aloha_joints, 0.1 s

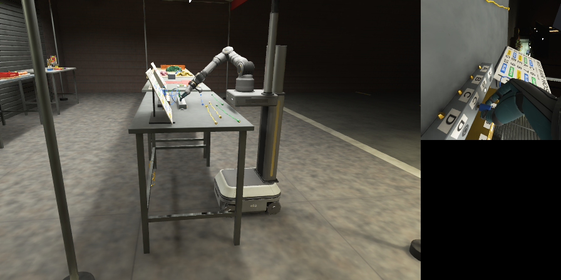R joints 78 64 61 119 -142 -3 5, 521 -56 878, 68 -17 -72, 24 97 0, 4, tips 12 28 105, 13 51 106, 5 38 52. Torso joints 577. Base. Camera 620 1943 1203, -15 -94 -31, -99 15 2
[1.358, 1.113, 1.071, 2.079, -2.476, -0.044, 0.079, 0.05, 0.012, 0.028, 0.105, 0.013, 0.051, 0.106, 0.005, 0.038, 0.052, 0.577, 0.000, 0.000, 0.000]

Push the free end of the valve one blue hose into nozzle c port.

[1.339, 1.072, 1.048, 2.055, -2.442, -0.121, 0.122, 0.07, 0.012, 0.027, 0.105, 0.013, 0.053, 0.106, 0.005, 0.038, 0.053, 0.577, 0.000, 0.000, 0.000]
